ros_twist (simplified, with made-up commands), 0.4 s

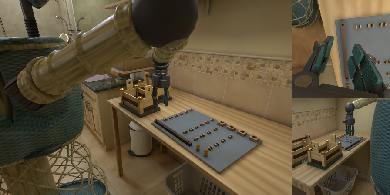R 581 -129 159, -1 1 -100, 99 -11 -1, 42. Base. Camera 283 -859 491, 27 89 -36, 95 -30 -3

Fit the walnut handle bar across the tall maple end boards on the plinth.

twist: {linear: {x: 0.041, y: -0.108, z: -0.109}, angular: {x: 0.00, y: 0.00, z: 0.70}}
gripper: {position: 0.042}
cmd_vel: {linear: {x: 0.000, y: 0.000}, angular: {z: 0.000}}
